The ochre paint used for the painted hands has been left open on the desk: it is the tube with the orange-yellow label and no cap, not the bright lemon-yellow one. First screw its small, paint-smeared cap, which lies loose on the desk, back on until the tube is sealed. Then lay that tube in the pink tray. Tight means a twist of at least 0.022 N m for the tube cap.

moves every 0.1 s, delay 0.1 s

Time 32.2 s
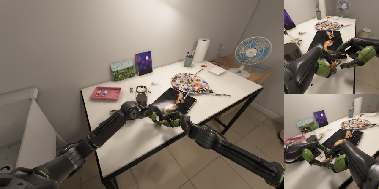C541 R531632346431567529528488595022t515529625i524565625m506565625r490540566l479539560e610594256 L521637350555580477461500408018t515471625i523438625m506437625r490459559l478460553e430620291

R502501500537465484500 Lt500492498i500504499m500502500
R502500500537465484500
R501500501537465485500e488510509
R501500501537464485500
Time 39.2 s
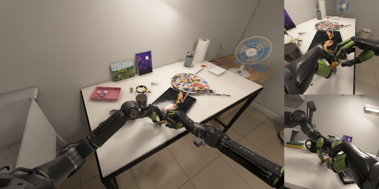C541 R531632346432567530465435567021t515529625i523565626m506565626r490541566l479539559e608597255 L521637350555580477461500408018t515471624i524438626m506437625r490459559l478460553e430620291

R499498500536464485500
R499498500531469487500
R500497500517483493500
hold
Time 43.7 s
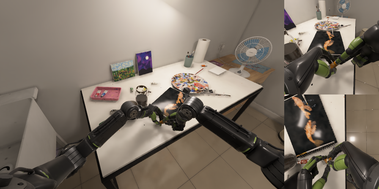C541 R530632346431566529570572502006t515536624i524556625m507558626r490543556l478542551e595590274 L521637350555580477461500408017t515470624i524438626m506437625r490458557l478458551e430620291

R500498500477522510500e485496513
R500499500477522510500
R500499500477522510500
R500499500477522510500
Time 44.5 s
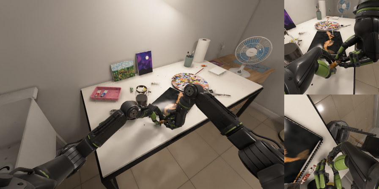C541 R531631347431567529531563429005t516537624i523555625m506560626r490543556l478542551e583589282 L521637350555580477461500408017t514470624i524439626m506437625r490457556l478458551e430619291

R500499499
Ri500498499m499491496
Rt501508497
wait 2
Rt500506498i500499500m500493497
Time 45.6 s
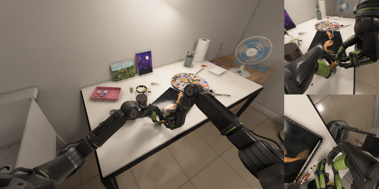C541 R531631347431567529531563429008t516536624i524555625m506563627r490543556l478542551e583589282 L521637350555580477461500408017t514471624i524439626m506437625r490457556l478458551e430619291

Rt499493500i500512500m500506498r500498506l501498505
Rm500502499r500499504l500499504
Rt499498500i499502500m500499499r500500503l500499503
Rm500497500r500500502l500500502
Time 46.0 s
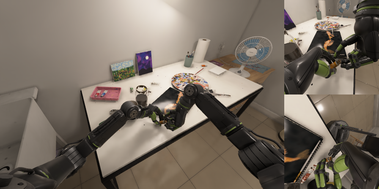C541 R530631347431566529531563429025t516528624i524568625m506569625r490541561l479540555e583589282 L521637350555580477461500408017t515471625i524439626m506437625r490457556l478458551e430620290

hold
Rr500500502
Rr500500502l500500502
Rr500500502
Rr500500502
Rl501500501
Rr500499501
R500499498r500499501
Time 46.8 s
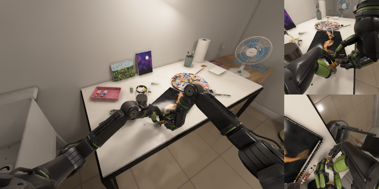C541 R530631347431566529531563429024t515527624i524567625m506566625r490541565l479540559e583589282 L521637350555580477461500408017t515471625i524439626m506438625r490457556l478458551e430620291

Rl500499501
Lt503489497
hold
hold
R507492496
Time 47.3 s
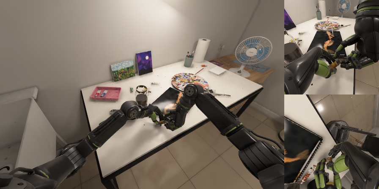C541 R530631346431567530531563429024t515527624i524567625m506566625r490540566l478539560e583590282 L521637350555580477461500408017t516471625i524439626m506438625r490457556l478458551e430620291

R515484492 L500497499
R523477488 L498490499501499504500
R528474486 L496480500503498509500
R530473485e526486490 L494472501505497513500
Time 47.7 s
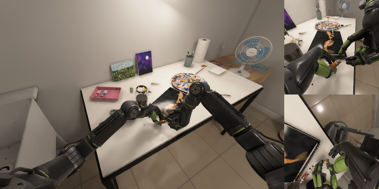C541 R536626344432567530531563429024t515527624i524567625m506566625r490540566l478539560e589588279 L521635350553581478462500408017t516471625i524439626m506438625r490457556l478458551e430619291

R529474484e529480488 L493466501506496516500
R525477485e527478489 L493464501506496517500
R521481487e522480491 L492466502506496517500t501490498m500504499
R516485490e517483492 L490469504506496517500
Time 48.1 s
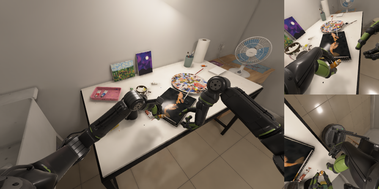C541 R548615338432567530531563429024t515527624i524567625m506566625r490540566l478539560e601582274 L517623351535593487467499406017t516471625i524439626m506438625r490457556l478458551e433613300

R511489492e513485494 L488471507506496517500
R506494495e507490497 L485475511505493514500
L480480515505489511500
R499498500 L475485521505486507500
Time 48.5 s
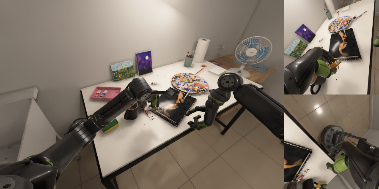C541 R553611334431566530531563429024t515527624i524567625m506566625r490540566l478539560e607575271 L511612355513599496475500403017t516471625i524439626m506438625r490457556l478458551e438603310

L471489525504484503500
L468487528504483502500t500489497
L467484530505482502500
L467488531505482502500
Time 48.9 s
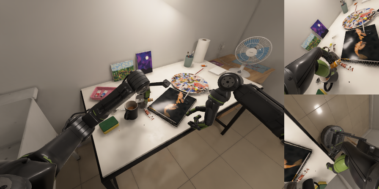C541 R553611335431566529531563429024t515527624i524567625m506566625r490540566l478539560e607575271 L499606365506600505497505400017t516471625i524439626m506438626r490457556l478458551e436599313

R500499499 L468494531505483502500e492490505
L468498531505483502500e492491504
L467499531505482502500
L467502531505482502500
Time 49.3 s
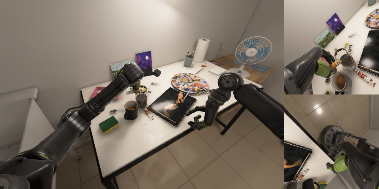C541 R553611335431566529531563429024t515527624i524567625m506566625r490540566l478539560e607575271 L485603379501599512523512403017t515470625i524439626m506437626r490457556l478458551e433594315

L467505531505482502500
L468511531505483502500
L469516531505483503500
L470517530505483503500
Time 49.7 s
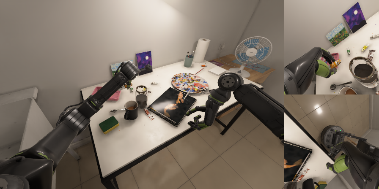C541 R553611335431566529531563429024t515527624i524567625m506566625r490540566l478539560e607575271 L470606393494598518547519414017t515470625i524439626m506437626r490457556l478458551e433593316

L470515529505483502500
L469517529505486502500
L469521529504489502500
L470527527503490501500
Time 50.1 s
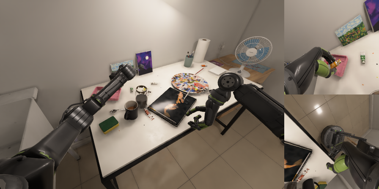C541 R553611334431566529531563429024t515527624i524567625m506566625r490540566l478539560e607575271 L456614406486597521565526429017t515470625i524439626m506437626r490457556l478458551e436591317

L474531524503490501500
L481532518503493501500
L489530510502497501500
L495524504
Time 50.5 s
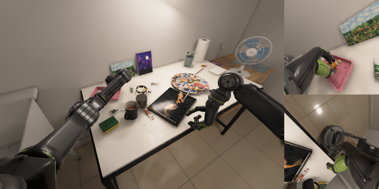C541 R554611334431567529531563429024t515527624i524567625m506566625r490540566l478539560e607575271 L444627417481596522574529440017t515470625i524439626m506437626r490457556l478458551e443588319

L498518501501500500500
L500510499
hold
hold
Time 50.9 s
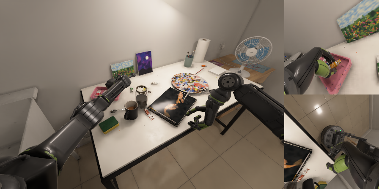C541 R553611334431566529531563429024t515527624i524567625m506566625r490540566l478539560e607575271 L442636418480595523575530441017t515470625i524439626m506437626r490457556l478458551e446588319

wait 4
L500498498
hold
hold
hold
L500499499
L500502499
L500503498
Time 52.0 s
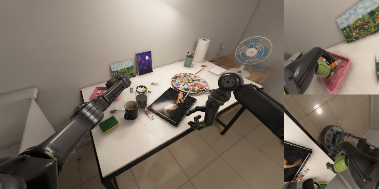C541 R553611334431566529531563429024t515527624i524567625m506566625r490540566l478539560e607575271 L442636418481595523575530441017t515470625i524439626m506437626r490457556l478458551e446589319

L500504498
L500504498
L500504498
L500504498
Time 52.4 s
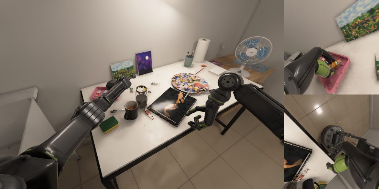C541 R553611334431566529531563429024t515527624i524567625m506566625r490540566l478539560e607575271 L443638418481595523575530441017t515470625i524439626m506437626r490457556l478458551e447589319

L500504499
L500503499
L499502498
L500501498t502490497m500505498
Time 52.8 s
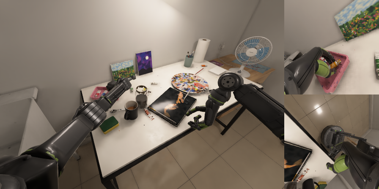C541 R553611334431566529531563429024t515527624i524567625m506566625r490540566l478539560e607575271 L442640418481595523575530441017t515470625i524439626m506437626r490457556l478458551e449588319

L500502498
L500501498
L500501498
L500501498
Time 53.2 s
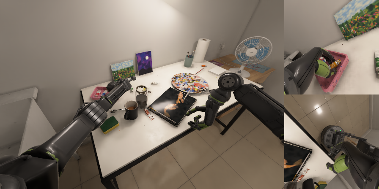C541 R553611334431566529531563429024t515527624i524567625m506566625r490540566l478539560e607575271 L442642418481595523575530441017t516471625i524439626m506438625r490457556l478458551e450588319

L500500498
L500498498
hold
hold
hold
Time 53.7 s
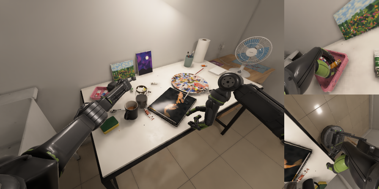C541 R553611334431566529531563429024t515527624i524567625m506566625r490540566l478539560e607575271 L443642418481595523575530441017t516471624i524439626m506438625r490457556l478458551e450588319

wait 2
L499498498t501493499i499504499m500503499
L499497498t500498500i500501500m500501500
Lt500501500i500499500m500499500
Lt500503500i500496500m500496500
L500497498t500505500i500493500m500494500
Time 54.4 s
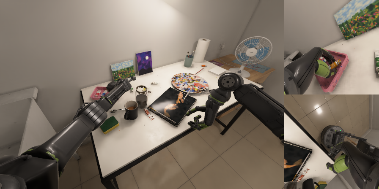C541 R553611334431566529531563429024t515527624i524567625m506566625r490540566l478539560e607575271 L442642418481595523575530441020t515472625i524438626m506437626r490457556l478458551e450589319

L500496498t500505500i500493500m500494500r500502504l500500503
L500490498t500502500r500501503l500501504
L499481498r500502507l501503504
L499469497l501502504
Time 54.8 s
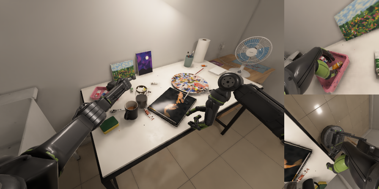C541 R553611334431566529531563429024t515527624i524567625m506566625r490540566l478539560e607575271 L443639418481595523575530440031t515477625i524431626m506431626r490459559l478459554e449589319

L500461495r500501505l500500503
L502456488r500500502l500500503
L504456481r500500502
L504462477
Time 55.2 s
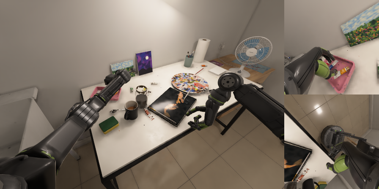C541 R553611334431566529531563429024t515527624i524567625m506566625r490540566l478539560e607575271 L443623415481595523575530440031t515476625i524430626m506430626r490460565l478460558e441589318

L504470478l501500501
L504478482
L503484487
L501491492
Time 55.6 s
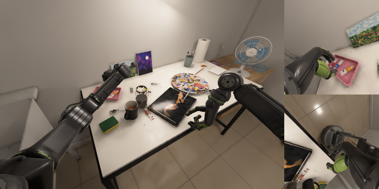C541 R553611334431566529531563429024t515527624i524567625m506566625r490540566l478539560e607575271 L445611407480595524574530440031t515476625i524430626m506430626r490460566l479461559e435591317

hold
hold
hold
hold
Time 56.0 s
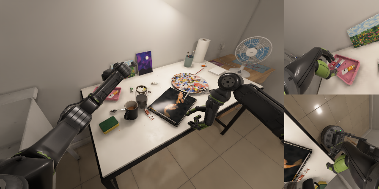C541 R553611334431566529531563429024t515527624i524567625m506566625r490540566l478539560e607575271 L445610406480595523574530440031t515476625i524430626m506430626r490460566l479461559e434591317

hold
hold
hold
hold
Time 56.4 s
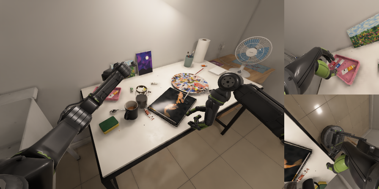C541 R553611334431566529531563429024t515527624i524567625m506566625r490540566l478539560e607575271 L445610406480595523574530440031t515476625i524430626m506430626r490460566l479461559e434591317

hold
hold
hold
hold
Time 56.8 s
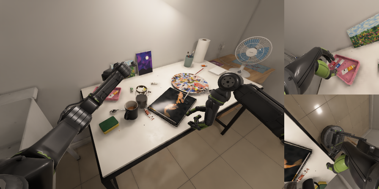C541 R553611334431566529531563429024t515527624i524567625m506566625r490540566l478539560e607575271 L445610406480595523574530440031t515476625i524430626m506430626r490460566l479461559e434591317

done
